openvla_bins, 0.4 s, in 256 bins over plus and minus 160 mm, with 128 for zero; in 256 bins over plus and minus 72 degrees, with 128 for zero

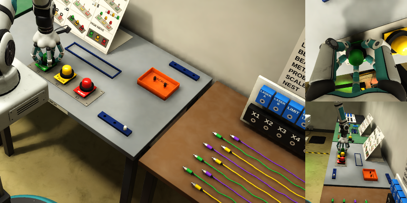R -442 -181 1722, -13 69 71, -30 66 -69, 54, tips 0 -35 147, 34 -12 147, 21 29 147, -21 29 147, -34 -12 147. Base. Camera 1214, 13 -68 -72

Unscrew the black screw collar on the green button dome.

128 128 128 122 162 164 105 128 122 128 132 126 128 131 131 128 124 132 128 124 127 128 128 128 128
